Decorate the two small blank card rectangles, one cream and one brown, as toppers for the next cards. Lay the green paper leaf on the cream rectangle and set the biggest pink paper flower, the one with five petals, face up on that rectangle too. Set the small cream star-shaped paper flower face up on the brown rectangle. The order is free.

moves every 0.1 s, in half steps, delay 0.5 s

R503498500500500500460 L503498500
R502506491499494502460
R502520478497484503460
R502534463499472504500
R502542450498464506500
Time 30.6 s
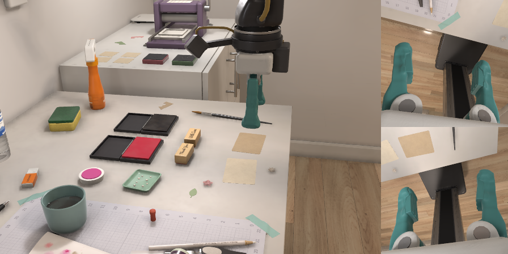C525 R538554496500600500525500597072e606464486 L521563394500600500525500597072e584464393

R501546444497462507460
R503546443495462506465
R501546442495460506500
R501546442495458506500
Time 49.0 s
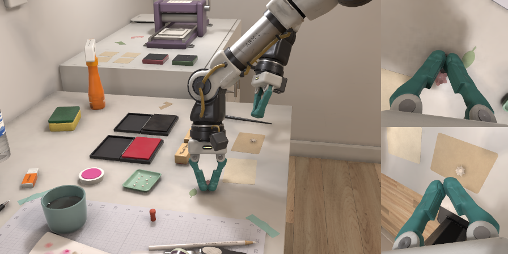C525 R537602477470582452476542587000e596496520 L505617425497594466400500507000e567518433

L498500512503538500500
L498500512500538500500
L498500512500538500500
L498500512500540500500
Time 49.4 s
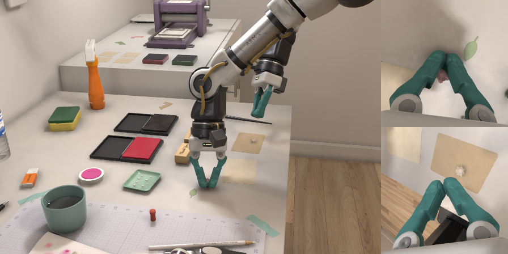C525 R537602477470582452476542587000e596496520 L505617428496594466401500513000e568518434

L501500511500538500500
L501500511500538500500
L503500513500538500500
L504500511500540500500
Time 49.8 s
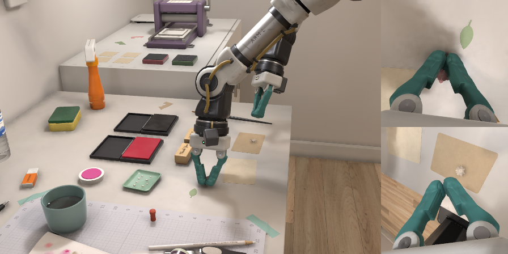C525 R537602477470582452476542587000e596496520 L505617430488594468407500536000e569516435

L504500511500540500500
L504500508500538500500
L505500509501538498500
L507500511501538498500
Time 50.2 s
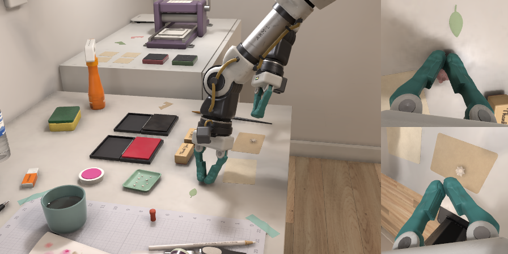C525 R537602477470582452476542587000e595496520 L504617432479594472420500560000e570513436

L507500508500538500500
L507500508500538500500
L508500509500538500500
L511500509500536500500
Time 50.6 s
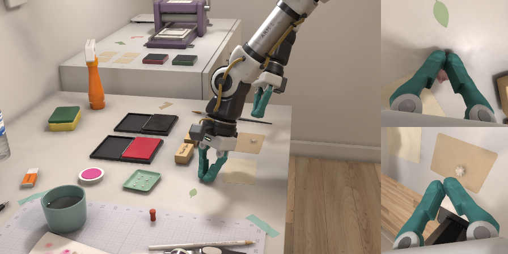C525 R537602477470582452476542587000e596496520 L504617434472594479439500579000e570509435

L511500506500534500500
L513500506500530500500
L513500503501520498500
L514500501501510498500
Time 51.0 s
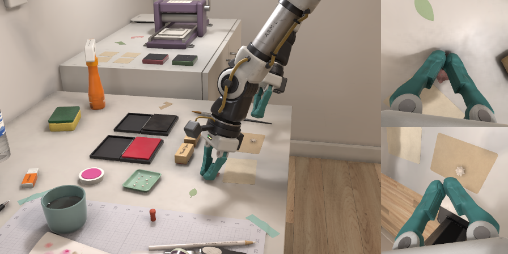C525 R537602477470582452476542587000e596496520 L505616436468594487462500593000e569506433

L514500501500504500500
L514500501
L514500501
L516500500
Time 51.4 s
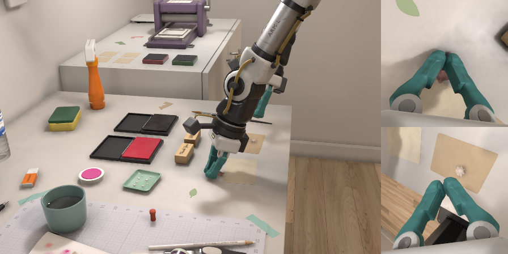C525 R537602477470582452476542587000e596496520 L507616438466594495486500599000e568503430

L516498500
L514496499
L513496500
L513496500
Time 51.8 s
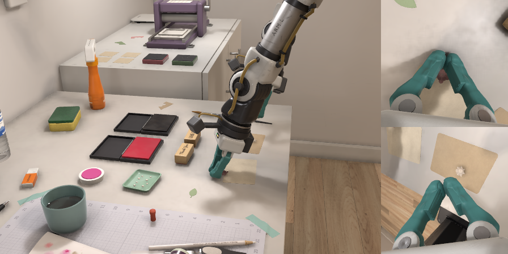C525 R537602477470582452476542587000e596496520 L509616439465594497491500600000e568501430

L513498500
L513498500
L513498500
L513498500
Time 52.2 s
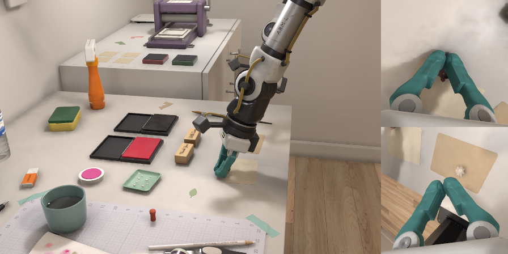C525 R537602477470582452476542587000e596496520 L512616439466594497490500600000e570500431

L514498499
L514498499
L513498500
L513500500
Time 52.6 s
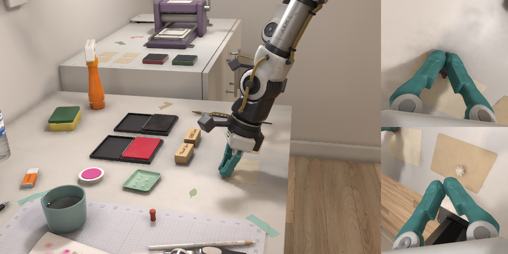C525 R537602477470582452476542587000e596496520 L515616439466594497490500600000e571499432

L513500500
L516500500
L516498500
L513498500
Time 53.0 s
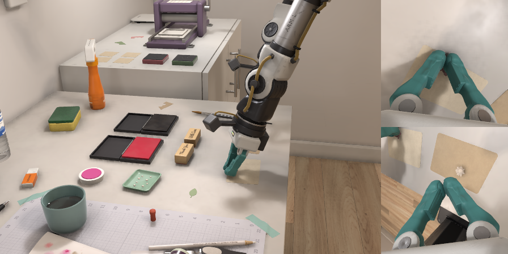C525 R537602477470582452476542587000e596496520 L517616439466594497490500600000e572499434

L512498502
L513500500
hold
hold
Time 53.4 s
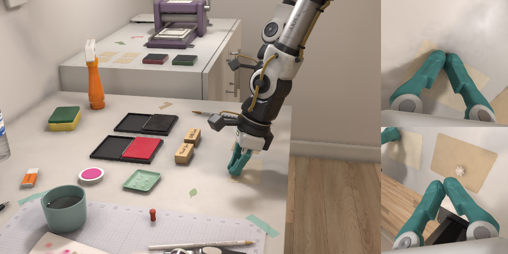C525 R537602477470582452476542587000e596496520 L519616440466594497490500600000e574498435

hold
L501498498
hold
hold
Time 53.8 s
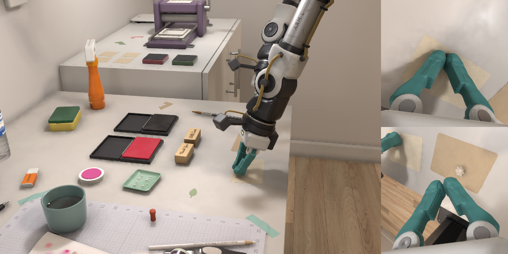C525 R537602477470582452476542587000e596496520 L522616440466594497490500600000e575497436

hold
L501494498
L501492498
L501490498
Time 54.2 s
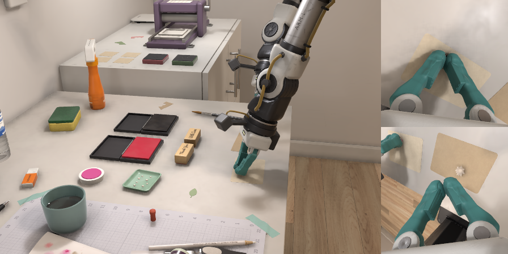C525 R537602477470582452476542587000e596496520 L522616440466594497490500600000e575497436

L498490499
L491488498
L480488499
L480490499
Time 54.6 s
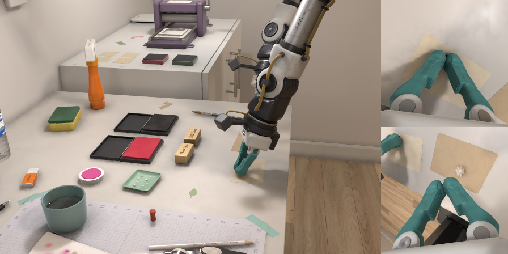C525 R537602477470582452476542587000e596496520 L522616440466594497490500600000e575497436

hold
L498498499
hold
hold
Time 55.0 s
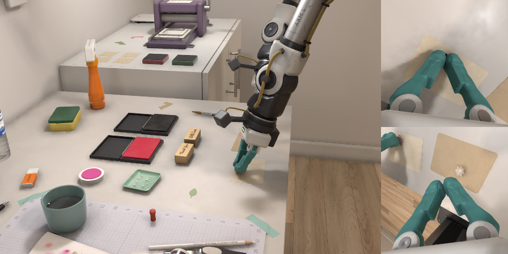C525 R537602477470582452476542587000e596496520 L522614440466594497490500600000e575496435

L491506505500508500500
L484512510500514500500
L487514507500512500500
L496510502
L503504500
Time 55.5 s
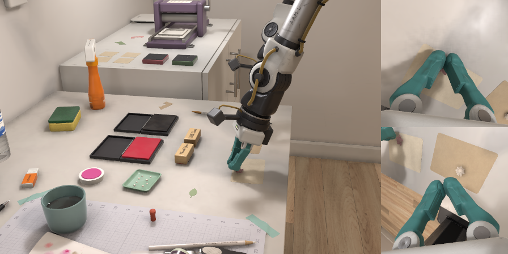C525 R537602477470582452476542587000e596496520 L519613440466594497490500600000e574496434

L506502499
L508500499
L508500499
L511498499
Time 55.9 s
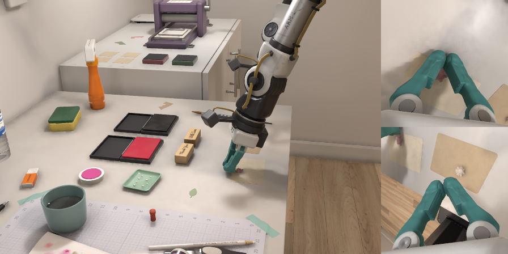C525 R537602477470582452476542587000e596496520 L516615441466594499497500600000e572498433

L511498499
L514498499
L514500499
L513498500
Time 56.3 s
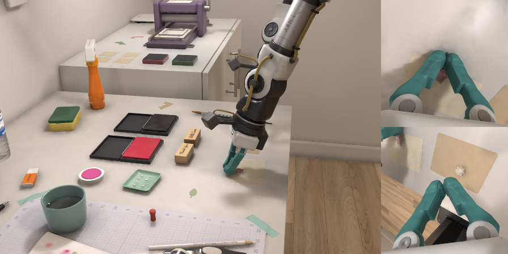C525 R537602477470582452476542587000e596496520 L517616441466594499497500600000e572499433

L513498500
L514498499
L514498499
L514498499
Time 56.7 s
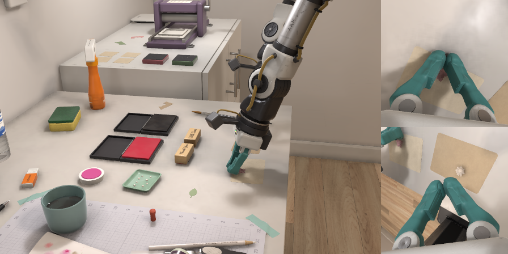C525 R537602477470582452476542587000e596496520 L519616441466594499497500600000e573498434

L514500499
L511500499
L508498499
L507498498
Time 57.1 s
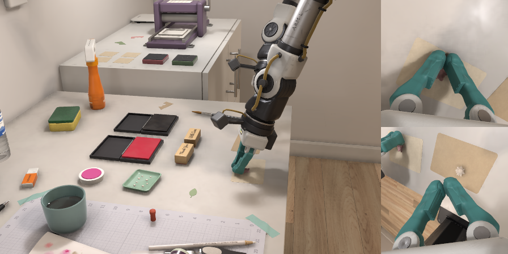C525 R537602477470582452476542587000e596496520 L522616442466594499497500600000e574497435

hold
hold
hold
R497502487 L500496500
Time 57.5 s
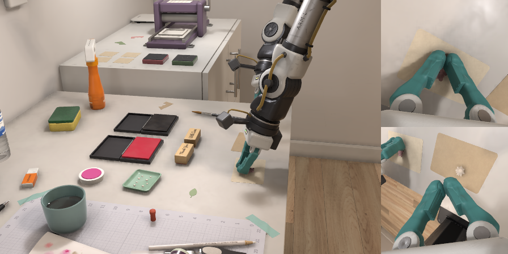C525 R537602477470582452476542587000e596496520 L524616442466594499497500600000e576497436

R492506475 L497494500
R489508463 L493488499
R487506456 L490480497
R487504453 L484464492504508498500
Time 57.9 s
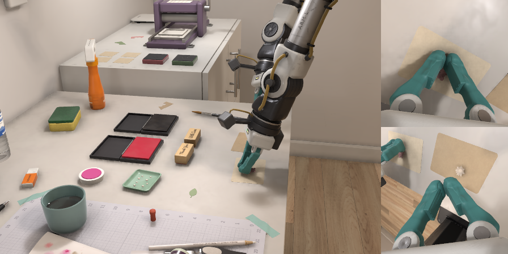C525 R537602477470582452476542587000e596496520 L525616441466594499497500600000e576497437

R485504452 L474454487507518498500
R485504452 L452456477513528497500
R485504452 L433464469514534496500
R485508452 L416476460515536497500
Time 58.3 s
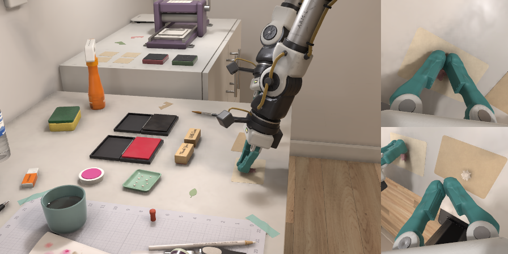C525 R535603473470582452476542587000e593497518 L524615442466594499497500600000e576496436

R485512455 L413490458515536497500
R487518459 L413506458515536497500
R489524466 L421518461515536497500
R495526478 L443530469514530499500
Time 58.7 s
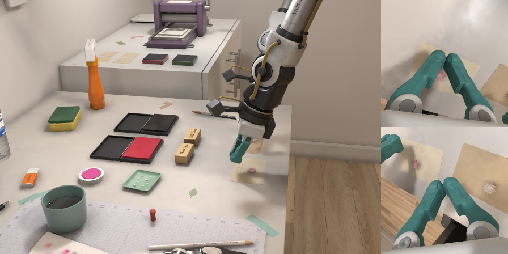C525 R532604464470582452476542587000e588499512 L518608440467594506508496600000e570490424

R498522490 L467534481513520500500
R501512498 L488524493507510501500
hold
hold
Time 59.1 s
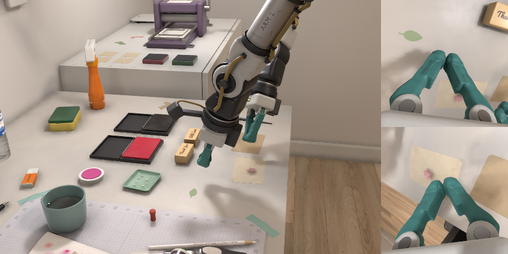C525 R529607454470582452476542587000e584502506 L501606432474594522532487594000e558497394

hold
hold
hold
hold
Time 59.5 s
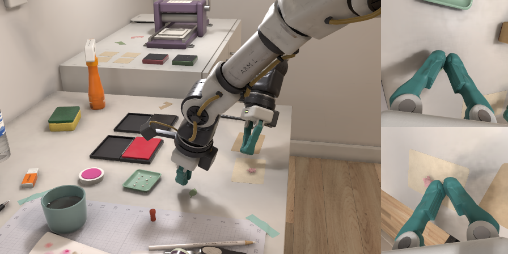C525 R527612451470582452476542587000e582507504 L493612428479592533546479586000e555512381

L503498503
hold
R502498501 L503498503
hold
R502498501
hold
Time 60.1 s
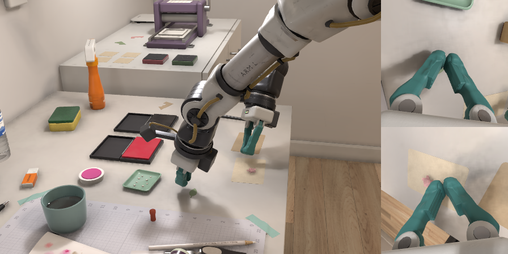C525 R528612451470582452476542587000e582507504 L493612428479592533546479586000e555512381

R502504501 L505500497
R504514501 L511506493
R506518499 L516510490
R504516501 L517510488
R503510500 L515510491
L508508496
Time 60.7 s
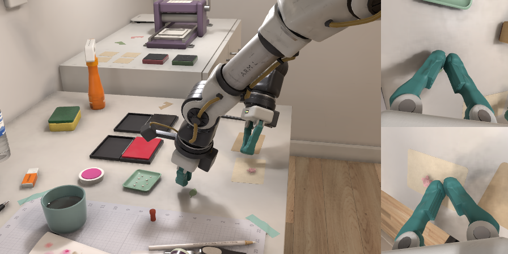C525 R527612451470582452476542587000e582507504 L493612428479592533546479586000e555512381

R501504496 L503508500
R500504490 L500506500
R498504483 L503504503
R497504482 L505504504
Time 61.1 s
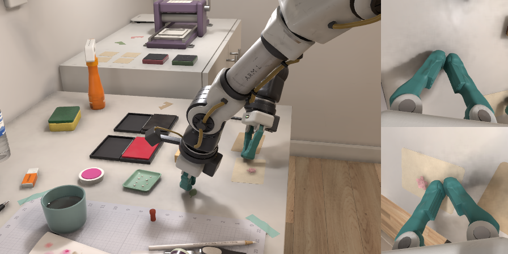C525 R528615451470582452476542587000e582510505 L495614426479592533546479586000e555512380

R495504481 L508502506
R494504482 L509502508
R494504482 L511502509
R493504484 L512502507
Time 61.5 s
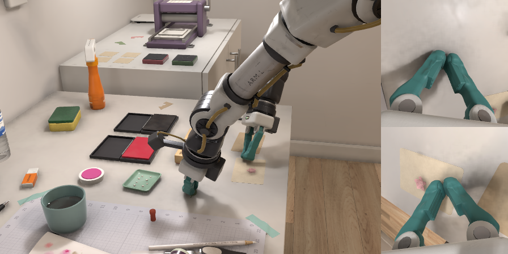C525 R528615451470582452476542587000e581510504 L496616426479592533546479586000e555513379

R491504482 L512502507
R490504484 L509502508
R490504484 L509504508
R487504487 L511504509
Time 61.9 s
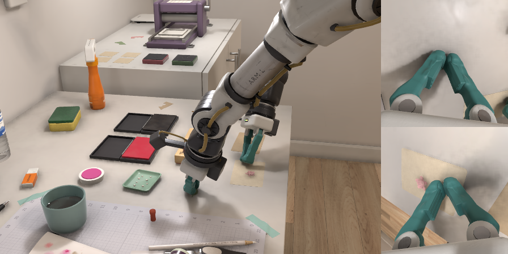C525 R527616448470582452476542587000e580510501 L497616426479592533546480586000e555513380

R486504489 L511502509
R484504492 L511502509
R483504496 L509504508
R483504499 L509504508
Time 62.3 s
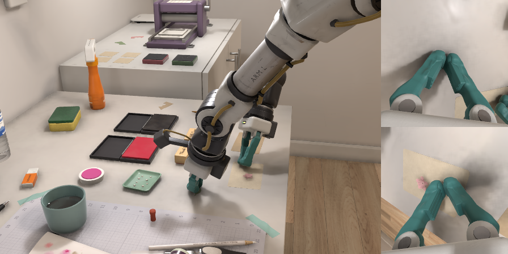C525 R525616445470582452476542587000e579511498 L498616427479592533546480586000e555511381

R484504500 L509502508
L511502509
L511502509
L511502509
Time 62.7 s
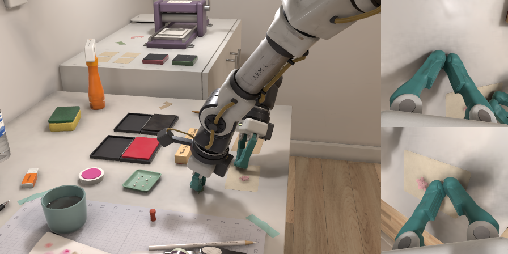C525 R523615443470582452476542587000e578511495 L500616429479592533546480586000e555511382

L509502508
L509502508
L509502508
L509502508
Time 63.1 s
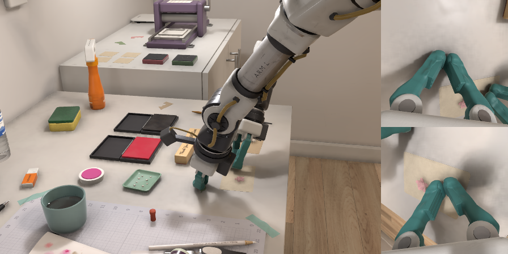C525 R520616443470582452476542587000e578512494 L501616430479592533546480586000e555510383

L509502508
L509504508
L509504508
L511502509
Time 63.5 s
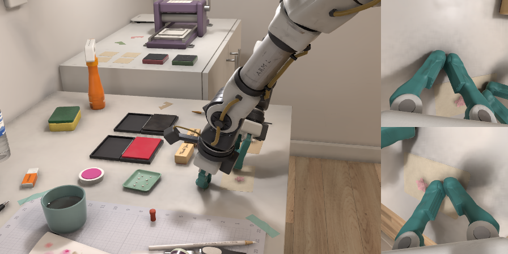C525 R520616443470582452476542587000e578512494 L503616431479592533546480586000e555509384

L511502509
L510502510
L509502508
L509502508
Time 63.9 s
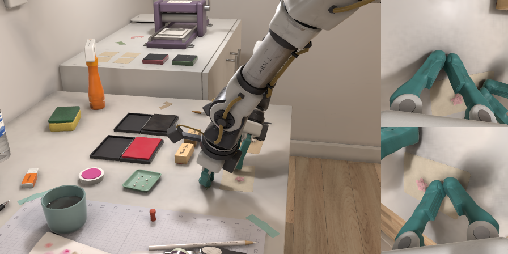C525 R520616443470582452476542587000e578512494 L504616432479592533546480586000e555508385

L508500506
L505494504
L497490503
L485488503
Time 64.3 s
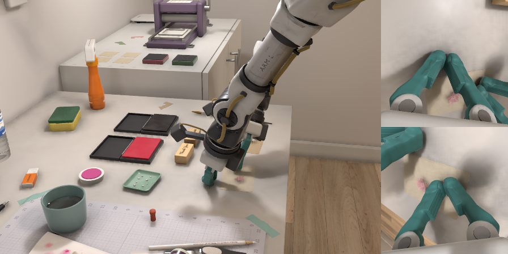C525 R520616443470582452476542587000e578512494 L506616434479592533546480586000e555507386

L477488502
L475490503
L482492503
L492494501
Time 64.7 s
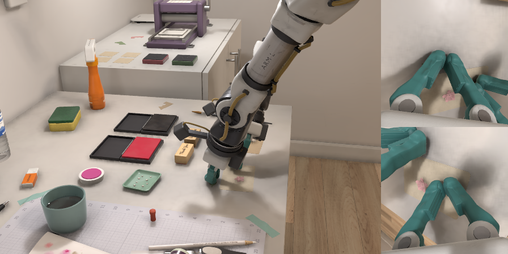C525 R520616443470582452476542587000e578512494 L508616435479592533546479586000e555506387

hold
hold
hold
hold
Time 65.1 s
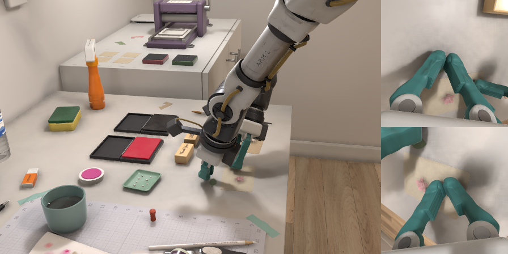C525 R520616443470582452476542587000e578512494 L504614435479592533546479586000e555507387

hold
L500500500
hold
hold
L500498500
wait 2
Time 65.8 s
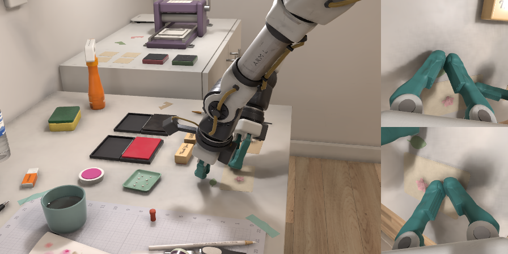C525 R520616443470582452476542587000e578512494 L502613435479592533546479586000e555507387

hold
R497504500 L508504499
R494504501 L517510498
L517510498
R494506501 L513506500
L507504501
L504504501
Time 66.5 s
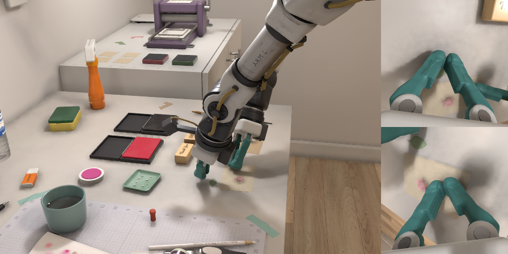C525 R520616443470582452476542587000e578512494 L502614435479592533546479586000e555507387

L503506500
R497504500 L500506500
R492504501
R487504503
